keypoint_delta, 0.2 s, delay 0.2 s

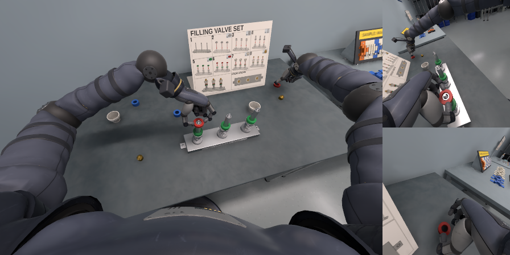R 497 471 633, -20 94 28, 80 0 60, 29, tips 16 16 107, 16 78 108, 6 44 74, -10 40 66, -22 39 60. L 26 364 255, 10 94 -33, -96 0 -29, 18, tips 17 -23 107, 17 -69 108, 6 -45 63, -10 -43 56, -22 -42 51. Base. Camera 503, 0 83 55, 100 0 0

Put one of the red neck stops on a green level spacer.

R500500500503500503496500498t500499500i500500500m500500501r500500500l500500500 L500543500515501505485501496t500496499i501504498m500500500r500500500l501500501 B500500500
